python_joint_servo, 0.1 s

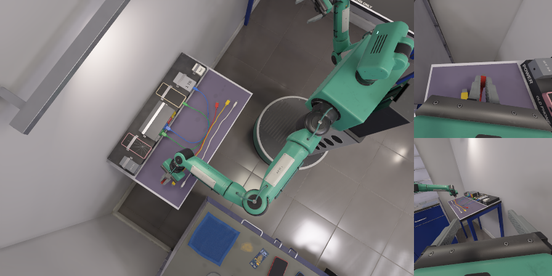R joints 6 14 26 133 -83 87 -34, 440 -225 1055, 40 92 -7, 92 -40 -2, 110. L joints 93 96 -110 91 -141 71 95, 415 857 909, 8 74 -67, 99 -10 0, 12. Torso joints 602. Base. Camera 244 712 2238, 11 -12 -99, -75 -66 -1
right.servo_j([0.112, 0.252, 0.446, 2.326, -1.452, 1.523, -0.598])
right.gripper.move(0.110)
left.servo_j([1.632, 1.682, -1.916, 1.589, -2.469, 1.239, 1.662])
left.gripper.move(0.012)
torso.move(0.602)
base.move(0.000, 0.000, 0.000)

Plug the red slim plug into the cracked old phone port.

left.servo_j([1.635, 1.742, -1.870, 1.637, -2.469, 1.147, 1.509])
left.gripper.move(0.000)
